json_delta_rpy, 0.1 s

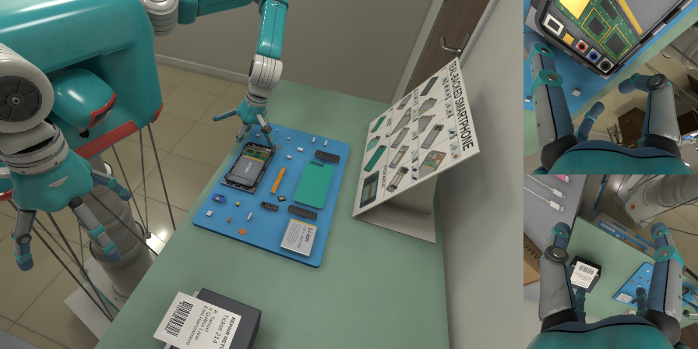R 356 -150 223, 0 0 -100, 0 100 0, 126, tips 0 -73 123, 72 0 123, 0 72 123, -72 0 123. L 254 350 34, -23 -7 -97, 28 -96 0, 32, tips 0 23 111, 93 0 111, 0 -23 111, -94 0 111. Camera 692 -221 592, -38 60 -70, 81 59 6

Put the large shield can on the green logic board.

{"left": {"position": {"x": 0.2, "y": 1.0, "z": -0.9}, "grip": 0.25}}
